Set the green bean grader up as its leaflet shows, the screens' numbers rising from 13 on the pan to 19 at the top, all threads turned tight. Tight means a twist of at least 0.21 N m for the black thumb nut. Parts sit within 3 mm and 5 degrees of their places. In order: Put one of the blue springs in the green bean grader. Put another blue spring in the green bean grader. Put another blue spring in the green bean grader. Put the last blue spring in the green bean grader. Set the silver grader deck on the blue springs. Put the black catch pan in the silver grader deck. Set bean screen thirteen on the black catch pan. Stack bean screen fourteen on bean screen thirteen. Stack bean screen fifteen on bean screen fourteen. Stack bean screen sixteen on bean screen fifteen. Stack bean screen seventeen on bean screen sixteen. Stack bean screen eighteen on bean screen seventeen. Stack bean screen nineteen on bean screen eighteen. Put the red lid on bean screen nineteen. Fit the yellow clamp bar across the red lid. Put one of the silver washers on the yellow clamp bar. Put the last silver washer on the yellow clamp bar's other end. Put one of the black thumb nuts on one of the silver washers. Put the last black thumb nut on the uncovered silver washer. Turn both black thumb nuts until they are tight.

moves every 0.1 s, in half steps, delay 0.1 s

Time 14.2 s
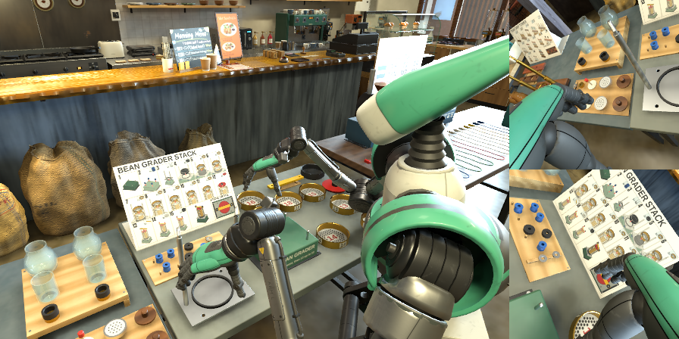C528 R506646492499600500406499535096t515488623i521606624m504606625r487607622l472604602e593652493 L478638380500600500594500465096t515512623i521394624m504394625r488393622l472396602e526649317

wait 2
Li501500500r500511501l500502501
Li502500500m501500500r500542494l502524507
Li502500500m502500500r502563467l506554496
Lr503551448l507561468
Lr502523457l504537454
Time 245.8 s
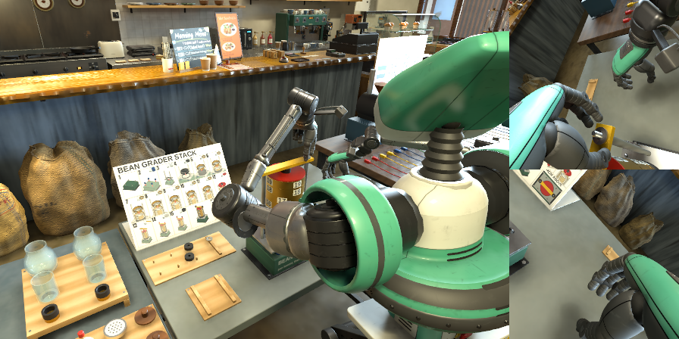C528 R572651516501600500427501568040t515519625i521574625m504574625r487575622l473577609e670603469 L541612489500600500471500404035t515479624i524430625m506429625r490460562l478460556e488616419

L500462500t500500501i499498500m500498500r500500502l501501503
L497456500r500500502
L490464504r500500502
L468480513500504500500r500500502l500500501
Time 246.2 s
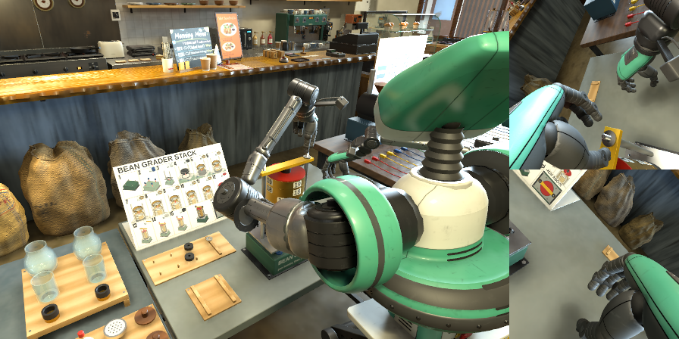C528 R572651516501600500427501568040t515519625i521574625m504574625r487575622l473577609e670603469 L541605490500600500471500404037t515479625i523428625m506427625r490460564l479461559e488612421

L442496525500506500500
L417516531500510500500
L401532532501512501500
L398548527503512500500
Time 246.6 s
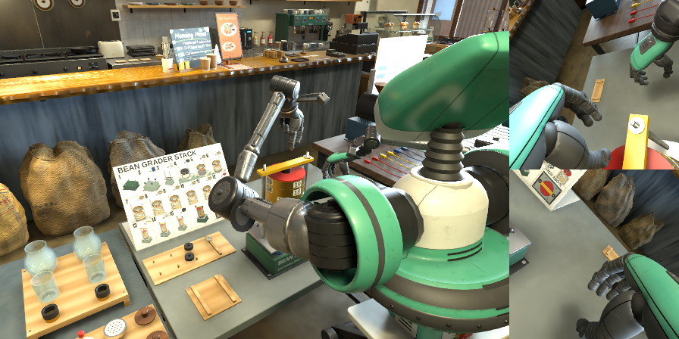C528 R572651516501600500427501568040t515519625i521574625m504574625r487575622l473577609e670603469 L528606495500600499465499406037t515479625i523428625m506427625r490460566l479461560e486611419

L401560518501512499500
L408572508500512500500
L414578502500512500500
L419584497501510501500
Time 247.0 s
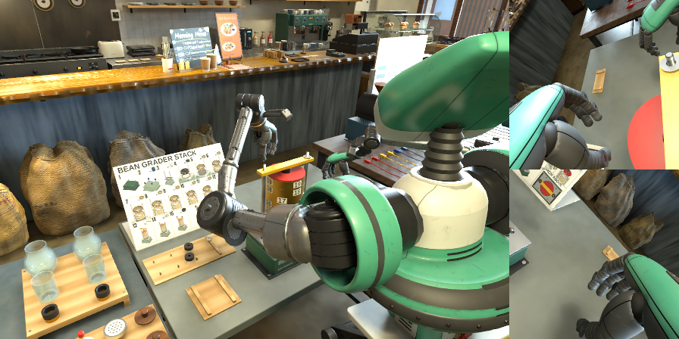C528 R572651516501600500427501568040t515519625i521574625m504574625r487575622l473577609e670603469 L508619498500600500457500410037t515479625i523428625m506427625r490460566l479461560e480616411

L425588491501508501500
L429594487500508500500
L432594487500508500500
L435596487500508500500
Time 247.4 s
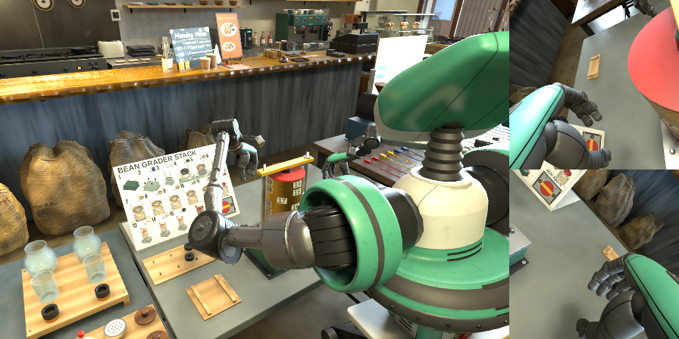C528 R572651516501600500427501568040t515519625i521574625m504574625r487575622l473577609e670603469 L492638497500600500451500413037t515479625i523428625m506427625r490460566l479461560e476623402

L436598488500508500500
L438598487500508500500
L436598485501508501500
L438598487501506501500
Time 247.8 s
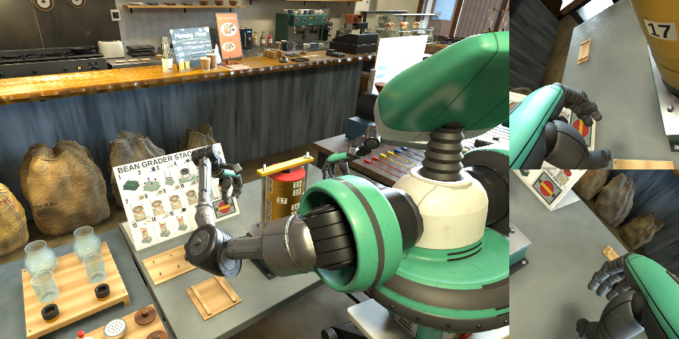C528 R572651516501600500427501568040t515519625i521574625m504574625r487575622l473577609e670603469 L479658494501600500446501416037t515479625i523428625m506427625r490460566l479461560e475629396

L439598485499506501500
L440594487499508501500
L445586488501508501500
L459564491
